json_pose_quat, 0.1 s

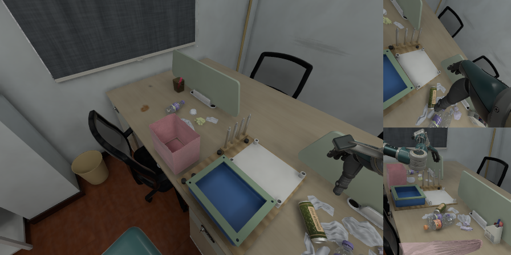R 540 -90 1141, 1 0 -100, 97 26 1, 96, tips 15 -12 123, 21 106 124, 4 106 125, -13 107 122, -28 104 102. Base. Head 42 45. Camera 115 49 1536, 53 47 -71, 66 -75 0
{"arm": {"position": [0.540, -0.090, 1.141], "rotation": [0.002, 0.607, 0.794, 0.004], "gripper": 0.096, "thumb": [0.015, -0.012, 0.123], "index": [0.021, 0.106, 0.124], "middle": [0.004, 0.106, 0.125], "ring": [-0.013, 0.107, 0.122], "little": [-0.028, 0.104, 0.102]}, "base": [0.000, 0.000, 0.000], "head": [0.725, 0.786]}

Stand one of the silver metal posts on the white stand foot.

{"arm": {"position": [0.540, -0.089, 1.141]}, "base": [0.022, 0.057, 0.054]}
